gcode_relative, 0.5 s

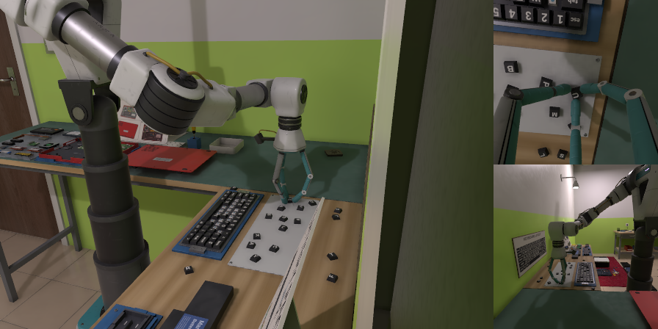R 503 86 12, 0 0 -100, 48 88 0, 17, tips 0 -15 200, 13 7 199, -13 8 200. Base. Camera 628 -825 474, -24 90 -37, 97 25 -3

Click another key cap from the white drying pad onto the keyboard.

G91 G1 X0.0 Y0.0 Z0.0 A0.0 B0.0 C0.0 S0.2
M100 (thumb) 0.0 2.7 -0.5
M100 (index) -4.3 -2.1 -1.0
M100 (middle) 3.3 -1.6 -1.2
